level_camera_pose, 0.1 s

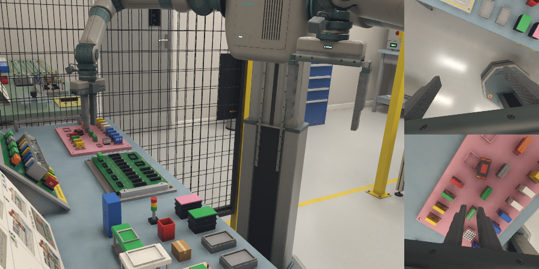R -409 434 1446, 0 100 0, 56 0 83, 22. L 264 215 820, 0 100 0, -86 0 52, 128. Base. Camera 514, 1 30 95, 100 -4 0
R398609612500600500556500583022 L566554455500600500414500552128 B500500500

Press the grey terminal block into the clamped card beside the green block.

R393608622500600500572500570022
